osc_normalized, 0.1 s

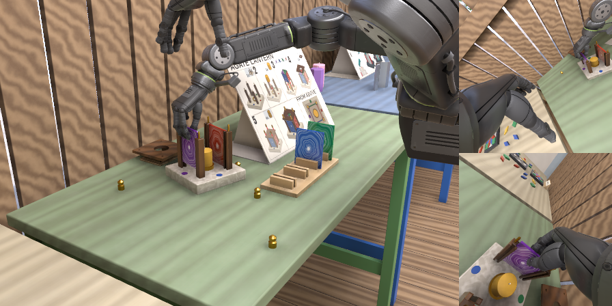R 618 48 128, 1 1 -100, 44 90 1, 1, tips 13 33 105, 20 46 105, 6 46 106, -8 35 49, -18 34 44. L 422 320 384, 0 0 -100, -100 10 0, 81, tips 13 10 103, 18 -89 104, 3 -90 105, -11 -90 102, -24 -88 86. Base. Camera 30 973 502, 43 -83 -36, -89 -46 -1

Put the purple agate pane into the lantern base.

[0.001, 0.000, -0.020, 0.000, 0.000, 0.000, 0.99, 0.000, 0.000, 0.000, 0.000, 0.000, 0.000, 0.000, 0.000, 0.000, 0.000, 0.000, 0.000, 0.000, 0.000, 0.000, 0.000, 0.000, 0.000, 0.000, 0.000, 0.000, -1.00, 0.000, 0.000, 0.000, 0.000, 0.000, 0.000, 0.000, 0.000, 0.000, 0.000, 0.000, 0.000, 0.000, 0.000, 0.000, 0.000, 0.000, 0.000]
